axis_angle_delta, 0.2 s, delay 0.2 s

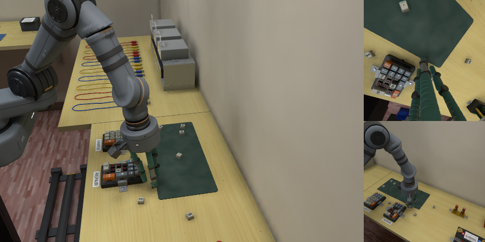R 514 -123 33, 12 1 -99, 96 -26 11, 30. Base. Camera 486 -831 687, 14 83 -54, 98 -17 -1

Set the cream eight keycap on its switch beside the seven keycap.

position: 0.0 -0.1 -0.2; rotation: -0.73 0.58 -0.36 0.2
base: 0.0 0.0 0.0
